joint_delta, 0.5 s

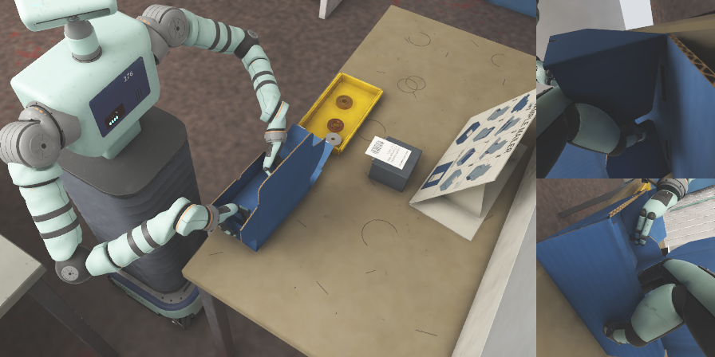R joints 28 29 -36 113 63 -72 -16, 440 -40 943, 44 5 -90, 13 98 12, 30, tips 12 21 104, 17 63 105, 4 63 105. L joints 21 53 -36 112 79 -40 -79, 465 165 932, 79 -14 -59, 26 96 12, 0, tips 20 -33 104, 17 -42 105, 4 -38 101. Torso joints 329. Base. Camera 816 -519 2063, -29 48 -83, 85 52 0

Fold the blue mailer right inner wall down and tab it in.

R500499499499498499501478t501513498i500491499m500494499 L493499502499501513483500t499466480i498523486m501517485
